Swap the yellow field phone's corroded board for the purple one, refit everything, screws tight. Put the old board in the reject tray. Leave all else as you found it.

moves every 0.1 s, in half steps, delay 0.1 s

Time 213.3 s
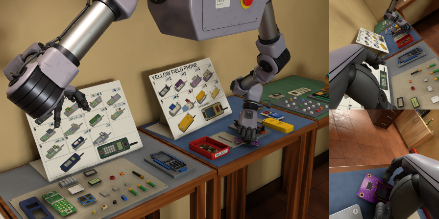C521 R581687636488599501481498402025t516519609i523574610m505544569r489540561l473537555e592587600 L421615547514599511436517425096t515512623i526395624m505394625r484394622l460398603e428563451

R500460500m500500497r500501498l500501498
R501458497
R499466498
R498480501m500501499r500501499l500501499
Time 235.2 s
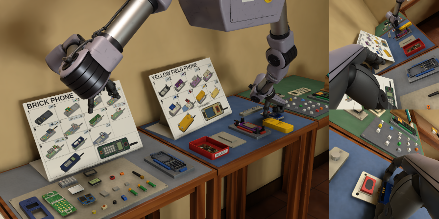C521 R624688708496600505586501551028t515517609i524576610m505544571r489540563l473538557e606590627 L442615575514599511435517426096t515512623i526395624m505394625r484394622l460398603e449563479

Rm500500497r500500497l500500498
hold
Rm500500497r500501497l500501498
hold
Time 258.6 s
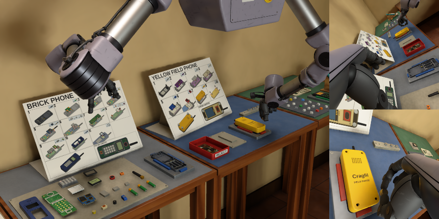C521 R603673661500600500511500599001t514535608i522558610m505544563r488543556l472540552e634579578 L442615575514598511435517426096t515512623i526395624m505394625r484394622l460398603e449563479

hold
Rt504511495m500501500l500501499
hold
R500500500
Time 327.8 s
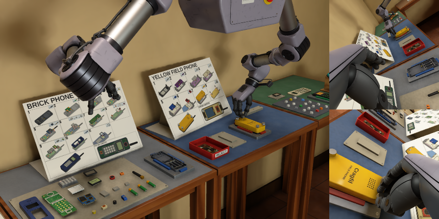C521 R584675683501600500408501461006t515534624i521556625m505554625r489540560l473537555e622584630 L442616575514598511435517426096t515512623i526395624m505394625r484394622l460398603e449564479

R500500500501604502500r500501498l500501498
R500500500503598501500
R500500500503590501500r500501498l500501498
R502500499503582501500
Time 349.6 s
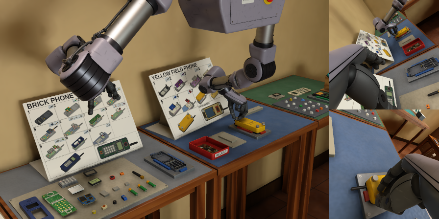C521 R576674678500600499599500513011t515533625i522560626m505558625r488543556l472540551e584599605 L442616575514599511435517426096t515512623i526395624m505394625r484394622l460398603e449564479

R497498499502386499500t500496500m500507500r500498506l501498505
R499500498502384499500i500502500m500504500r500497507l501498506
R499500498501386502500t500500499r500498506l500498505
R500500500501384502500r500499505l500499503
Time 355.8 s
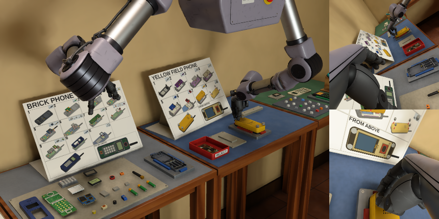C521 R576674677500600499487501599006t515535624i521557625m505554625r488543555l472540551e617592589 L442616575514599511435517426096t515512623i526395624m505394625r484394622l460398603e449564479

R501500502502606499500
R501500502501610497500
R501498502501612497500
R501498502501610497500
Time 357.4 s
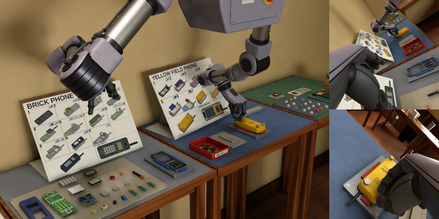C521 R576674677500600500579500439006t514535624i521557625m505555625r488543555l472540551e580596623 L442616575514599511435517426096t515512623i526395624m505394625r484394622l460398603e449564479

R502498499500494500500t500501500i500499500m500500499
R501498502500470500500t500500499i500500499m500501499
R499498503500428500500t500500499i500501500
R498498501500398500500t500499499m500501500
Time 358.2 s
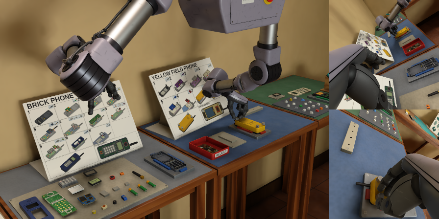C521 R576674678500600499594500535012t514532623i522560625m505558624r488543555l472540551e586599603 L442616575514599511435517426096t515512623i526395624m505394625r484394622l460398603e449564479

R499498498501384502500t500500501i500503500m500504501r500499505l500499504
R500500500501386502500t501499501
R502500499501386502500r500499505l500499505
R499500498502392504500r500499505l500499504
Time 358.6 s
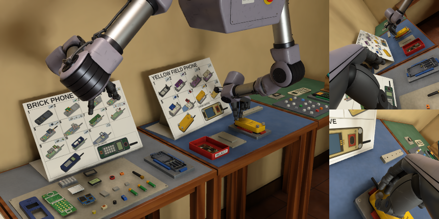C521 R576674677502600499534501594017t515531624i522563625m505563625r488542560l473539554e602597589 L442616574514598511435517426096t515512623i526395624m505394625r484394622l460398603e449564479

R499500498502400504500r500499505l500499504
R500498500499406503500r500499504l500499503
R501498502499410503500
R501498502499412503500
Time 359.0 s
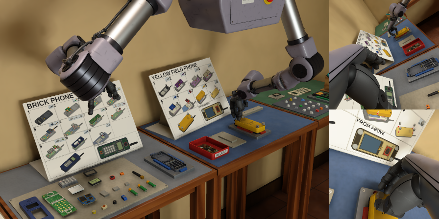C521 R576674677501600500455501589018t515530624i522563625m505563625r489540566l473538559e621591591 L442616575514598511435517426096t515512623i526395624m505394625r484394622l460398603e449564479

R503500501499414503500
R501498502499414503500
R498498501499412503500
R498498501496408502500
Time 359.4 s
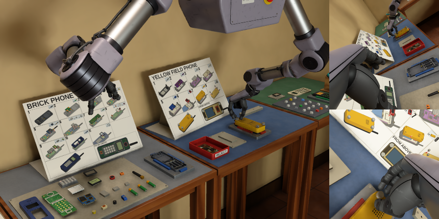C521 R576674677501600501410501544018t515530624i522563625m505563625r489540566l473538559e631585605 L442616575514598511435517426096t515512623i526395624m505394625r484394622l460398603e449564479

R498498501496398502500
R499496503496392502500
R499496503496386502500
R497496503496386502500
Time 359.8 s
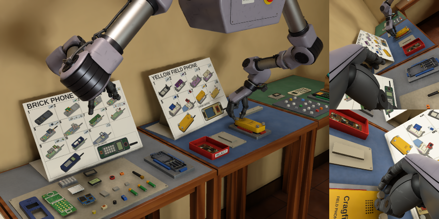C521 R577674677501600501403502476018t515530624i522563625m505563625r489540566l473538559e627585619 L442616575514599511435517426096t515512623i526395624m505394625r484394622l460398603e449564479

R496498502496384500500
R498498501497386499500
R498498501497388499500
R498498501497386497500
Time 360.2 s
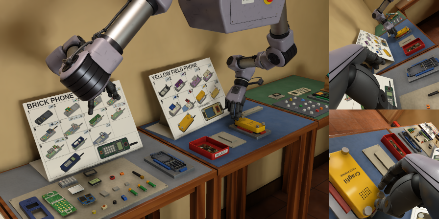C521 R577674677499600502455501411018t515530624i522563625m505563625r489540566l473538559e607589631 L442616575513599511435517426096t515512623i526395624m505394625r484394622l460398603e449564479

R496498500497384497500
R496496500497410497500
R497496499498456496500
hold
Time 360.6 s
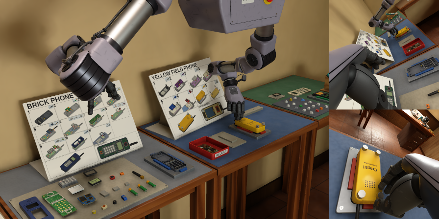C521 R576674677500600500526500403018t515530624i522563625m505563625r489540566l473538559e587592632 L442616575513599511435517426096t515512623i526395624m505394625r484394622l460398603e449564479

hold
R498500501
R498502501t500503500i500497500m500497500
Rt500505500i500496500m500495500
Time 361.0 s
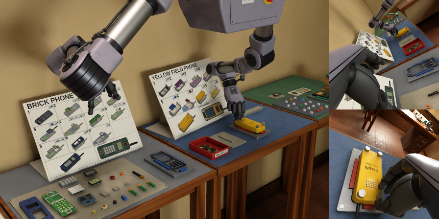C521 R576674677501600500526500404017t515531624i522563625m505563625r489540566l473538559e586592632 L442616575514599511435517426096t515512623i526395624m505394625r484394622l460398603e449564479

R499504498i500495500m500495500
R499506498t500504500i500495500m500495500
R497504499500502500500t500499500i500495500m500495500
R499502498500506500500i500499500m500495500
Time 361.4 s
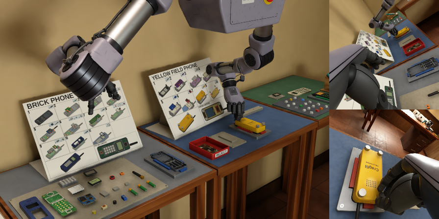C521 R576674677501600500526500403009t515534625i521559626m505557626r489540566l473538559e586592632 L442616575514599511435517426096t515512623i526395624m505394625r484394622l460398603e449564479

R500500500500510500500t500504499i500498499m500499499
R498500501500512500500t501511497i500496498m500498498r500500498l500500498
R499500503500518500500t501513497m500498498r500500497
R500500500501528502500t501510497i500495498m500496498l500500497
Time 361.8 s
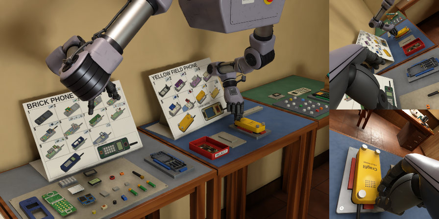C521 R576675677501600500518500402007t515535624i521558625m505556625r489540565l473538558e587592633 L442616575514598511435517426096t515512623i526395624m505394625r484394622l460398603e449564479

R502500499501550502500i500494498r500500497
R502500499500582500500r500500497l500500498
R500500500500604500500t502510497l500500498
R499498498501610502500t502511497i499493498m500495498r500500497l500500498
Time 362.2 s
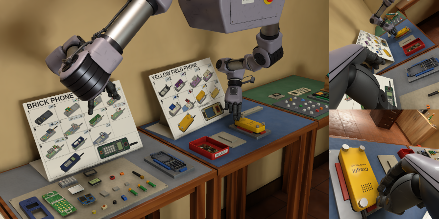C521 R576675677501600500462501408006t515536624i521558625m505556625r489540561l473538555e600590633 L442616575514598511435517426096t515512623i526395624m505394625r484394622l460398603e449564479

R497498499501612502500t502512496i499492498l500500498
R498500501501610502500t502513495i499492497m500495497r500501497l500501498
R498500501502610504500l500501498
R498498501502610504500m500496498r500501498l500501498
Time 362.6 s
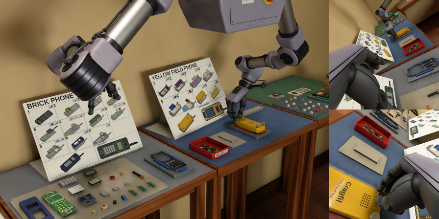C521 R576675677502600500406502466005t515536624i521558625m505554624r488541557l473539553e622586623 L442616575514598511435517426096t515512623i526395624m505394625r484394622l460398603e449564479

R496498502501608502500t502513496r500501499
R496498502503604501500
R496500502503598501500r500502499l500501499
R497500503503592501500
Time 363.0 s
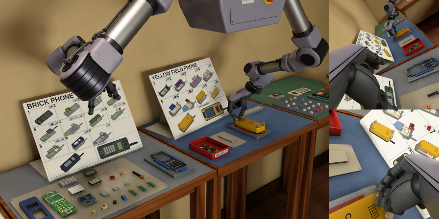C521 R576675677501600499409502542005t515536624i521558625m505554624r488542556l472539551e630586607 L443616574514598511435517426096t515512623i526395624m505394625r484394622l460398603e449564479

R497500503504586500500
R497500503504560500500
hold
R497500503502506499500
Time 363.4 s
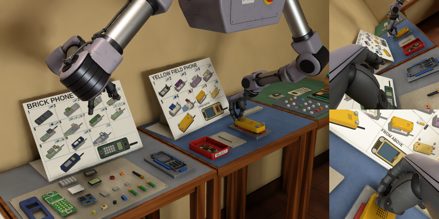C521 R576675677500600499435500576005t514535624i521557625m505554624r488543556l472540551e625589596 L443616574514599511435517426096t515512623i526395624m505394625r484394622l460398603e449564479

R497500503
hold
hold
R497500503501516497500
R498500505501540497500t503514495m500498499
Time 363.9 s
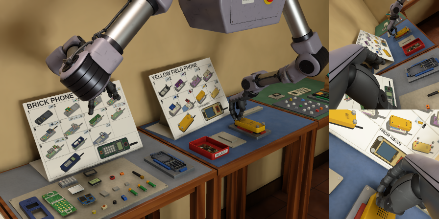C521 R576675677500600500436500577005t514535624i521557625m505554624r488543556l472540551e625589596 L443616574514598511435517426096t515512623i526395624m505394625r484394622l460398603e449564479

R497500503500552500500
R497500503502556499500
R498500505501556497500
R498500505501558497500
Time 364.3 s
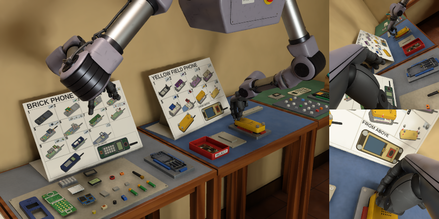C521 R576675677500600499466500594005t515535624i521557625m505554624r488543556l472540551e619592590 L443616574514599511435517426096t515512623i526395624m505394625r484394622l460398603e449564479

R498500505502558499500
R498500505502556499500
R498498505501556497500
R500498504501558497500
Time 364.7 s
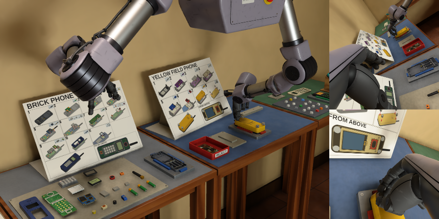C521 R576675677499600500508500600005t514535624i521557625m505554624r488543556l472540551e610594587 L442616574514599511435517426096t515512623i526395624m505394625r484394622l460398603e449564479

R500500504501558497500t504515495
R500500504499556498500
R500498504499556498500
R500498504499558498500
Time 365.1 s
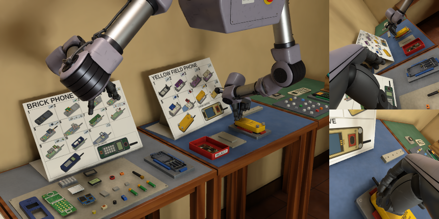C521 R576675677499600500553501585005t514536624i521557625m505555624r488543556l472540551e599597590 L442616574514599511435517426096t515512623i526395624m505394625r484394622l460398603e449564479

R500500504498560496500
R500498504498558496500
R501498502501556497500
R501498502501556497500t507515495
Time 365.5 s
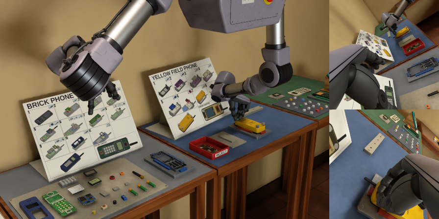C521 R576675677499600500581501559005t513536624i521557625m505555625r488543556l472540551e592599595 L442616574513599511435517426096t515512623i526395624m505394625r484394622l460398603e449564479

R501498502499546498500
R501498502497532499500
R503500501497522497500m500494497
R500500500500500500500t503513495
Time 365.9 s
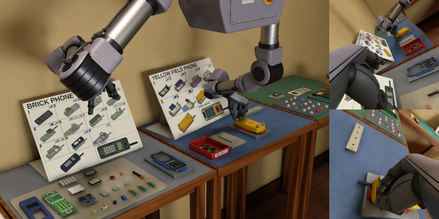C521 R576675678499600501596501527005t516536624i521556625m505557625r488543556l472540551e586599602 L442616575514599511435517426096t515512623i526395624m505394625r484394622l460398603e449564479

hold
Rt500511496m500492497
R500500500
Rt498511497
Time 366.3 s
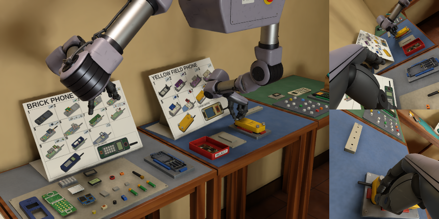C521 R576674678499600501596501529003t519538623i521555624m505557625r488543556l472540551e587599601 L442616575514598511435517426096t515512623i526395624m505394625r484394622l460398603e449564479

Rt498510497i500495499m500493497
Rt499505498i500498499m500497498
Rt501500500i500501500m500500499
Rm500501500
Rt500499500i500501500
Ri500501500m500501500
Rt500499499i500502500m500502500
Rt499494500i501506500m500506500r500499501l500500501
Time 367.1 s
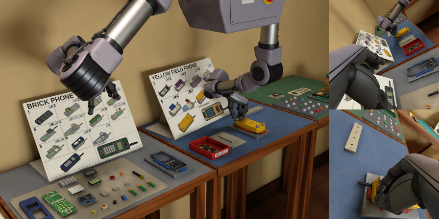C521 R576674678499600501596501529007t519536624i521557624m505559626r488543556l472540551e587599601 L442616575514599511435517426096t515512623i526395624m505394625r484394622l460398603e449564479

Rt498491500i501508500m500507499r500498505l500499504
Rt497492501i501506501m500505500r500497506
Rt497497501r500498507l500499505
R500496500500470500500r500499505l500499504
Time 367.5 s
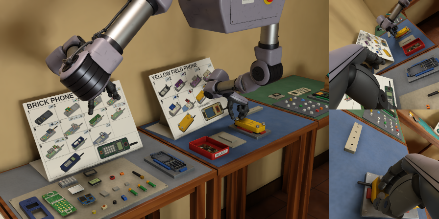C521 R576675678499600501596501529023t517528624i522565625m505566625r489541561l473539555e587599601 L442616575514598511435517426096t515512623i526395624m505394625r484394622l460398603e449564479

R500490500500424500500r500500504l500499504
R503486497499396498500
R501484497501384497500
R503486497502382499500
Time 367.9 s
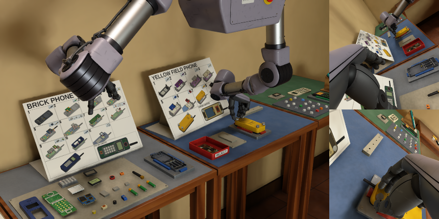C521 R576672677500600499565501576022t515528625i522565625m505566626r489540565l473538559e599597589 L442616574514598511435517426096t515512623i526395624m505394625r484394622l460398603e449564479

R507490491500382500500
R513494484501390502500
R517496480501398502500
R521498474501404502500
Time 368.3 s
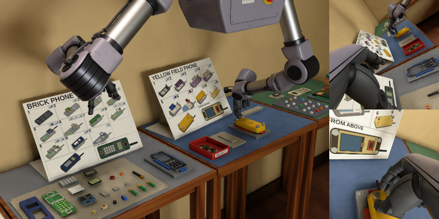C521 R578671675501600499486501599022t515528625i522565625m505566626r489540566l473538559e620590586 L442616575514598511435517426096t515512623i526395624m505394625r484394622l460398603e449564479

R524498470501406502500
R526498469501410502500
R528498469498410501500
R527498467498412501500
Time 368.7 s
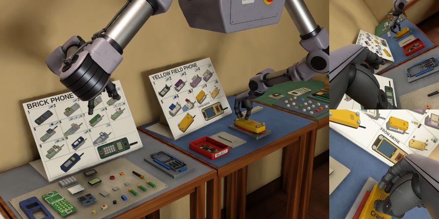C521 R583671668501600501426500567022t515528625i522565625m505566625r489540566l473538559e638580594 L442616575514598511435517426096t515512623i526395624m505394625r484394622l460398603e449564479

R528498464498410501500
R530498463498404501500
R530498463496398502500
R527498467496392502500
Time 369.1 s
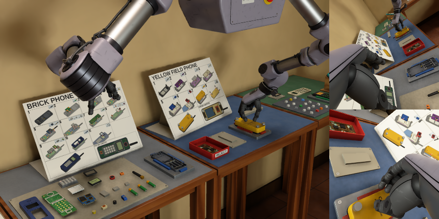C521 R590671660501600501400501504022t515528625i522565625m505566626r489540566l473538559e646572609 L442616575514598511435517426096t515512623i526395624m505394625r484394622l460398603e449564479

R523498468496388502500
R520498476498384501500
R515500485498382501500
R508504492497384499500
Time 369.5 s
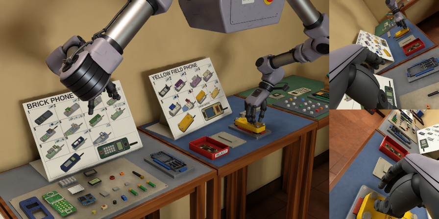C521 R594671655500600501423501436022t515528625i522565625m505566626r489540566l473538559e641576614 L442616575514599511435517426096t515512623i526395624m505394625r484394622l460398603e449564479

R501508497498382496500
R498512501498382496500
R496512502498390496500
R498506501498422496500
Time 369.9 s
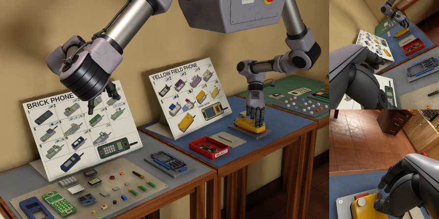C521 R595673654499600501510501400022t515528625i522565625m505566626r489540566l473538559e615592611 L442616575513599511435517426096t515512623i526395624m505394625r484394622l460398603e449564479

R497502499498468496500
hold
hold
Rt500502500i500499500m500498500
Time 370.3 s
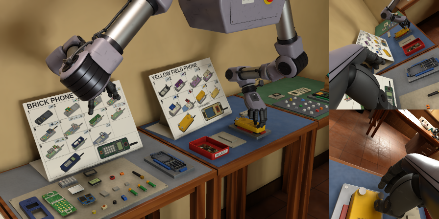C521 R595673654500600500533500406022t515528625i522565625m505566626r489540566l473538559e611594610 L442616575514599511435517426096t515512623i526395624m505394625r484394622l460398603e449564479

R502502499t500505500i500495500m500495500
R502504499t500505500m500495500
R499504498t500505500i499494500m500494500
R499502498500504500500t500505500i499494500m500494500
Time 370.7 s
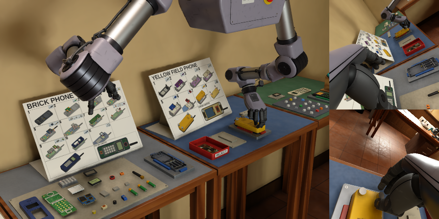C521 R595674654500600500533500406015t515532625i522561626m505562626r489540566l473538559e611594610 L442616575514598511435517426096t515512623i526395624m505394625r484394622l460398603e449564479

R500500500500508500500t499500500i499494500m500494500
R500500500500512500500i500499500m500494500
R500500500500516500500t500500499m500494499
R500500500501524502500t501507499i500496499m500499499
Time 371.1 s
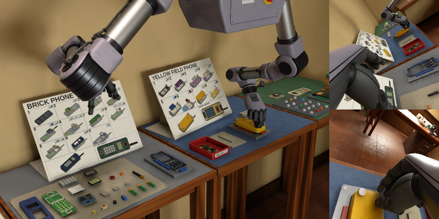C521 R595674654501600500526500403009t515532625i521558626m505555626r489540566l473538559e613593611 L442616575514599511435517426096t515512623i526395624m505394625r484394622l460398603e449564479

R500500500501536502500t501512497i499493498m500498498r500500498l500500499
R500500500500566500500t501513497r500500497l500500497
R500500500500596500500i499493498m500496498
R500500500501606502500t503513496i499492497m500496498r500500497
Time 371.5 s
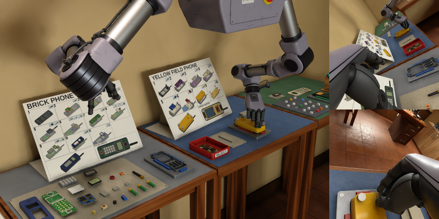C521 R594674654501600500496500400006t514535625i521557626m505554625r489540564l473538558e619590613 L442616575514598511435517426096t515512623i526395624m505394625r484394622l460398603e449564479

R499500498499612503500r500500497l500500498
R499498498499610503500l500500498
R497498499501612502500r500500497l500500498
R497500499501612502500l500501498
